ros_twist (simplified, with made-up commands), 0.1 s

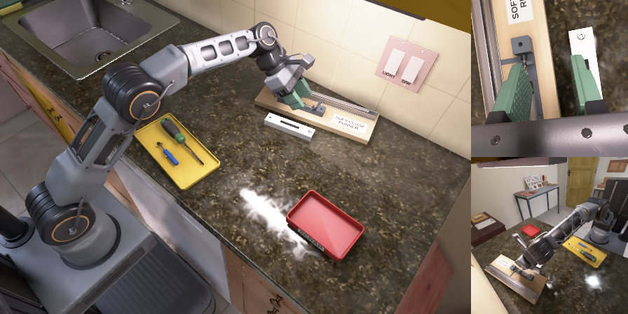R 666 -209 83, 15 -67 -73, -98 -21 -1, 42. Base. Camera 91 -520 686, 42 42 -80, 67 -74 -3

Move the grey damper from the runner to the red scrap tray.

twist: {linear: {x: 0.088, y: 0.077, z: 0.048}, angular: {x: 0.23, y: 0.09, z: -0.02}}
gripper: {position: 0.042}
cmd_vel: {linear: {x: 0.000, y: 0.000}, angular: {z: 0.00}}
